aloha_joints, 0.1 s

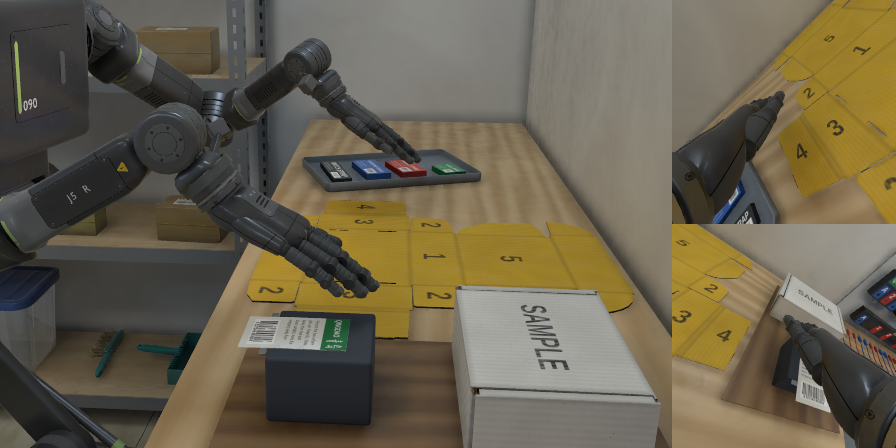R joints 46 38 -19 89 45 -79 13, 594 -309 919, 4 12 -99, 100 8 5, 28, tips 55 104 74, 26 141 100, 4 154 102, -17 145 98, -40 123 85. L joints 37 43 -18 106 35 -89 29, 530 327 905, 0 0 -100, -99 -11 0, 29, tips 55 -104 74, 26 -141 100, 5 -153 102, -17 -145 98, -40 -123 85. Torso joints 270. Base. Camera 890 -1153 1302, -25 91 -32, 96 27 1
[0.649, 0.742, -0.309, 1.847, 0.614, -1.549, 0.506, 0.30, 0.055, -0.104, 0.074, 0.026, -0.141, 0.100, 0.005, -0.153, 0.102, -0.017, -0.145, 0.098, -0.040, -0.123, 0.085, 0.807, 0.656, -0.325, 1.558, 0.791, -1.386, 0.232, 0.29, 0.055, 0.104, 0.074, 0.026, 0.141, 0.100, 0.004, 0.154, 0.102, -0.017, 0.145, 0.098, -0.040, 0.123, 0.085, 0.270, 0.000, 0.000, 0.000]

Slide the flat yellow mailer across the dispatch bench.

[0.650, 0.742, -0.309, 1.847, 0.615, -1.550, 0.506, 0.30, 0.056, -0.104, 0.074, 0.027, -0.143, 0.097, 0.005, -0.153, 0.102, -0.017, -0.145, 0.098, -0.040, -0.123, 0.085, 0.871, 0.504, -0.386, 1.484, 0.684, -1.413, 0.185, 0.29, 0.054, 0.104, 0.074, 0.027, 0.143, 0.097, 0.004, 0.153, 0.102, -0.017, 0.145, 0.098, -0.040, 0.123, 0.085, 0.270, 0.000, 0.000, 0.000]
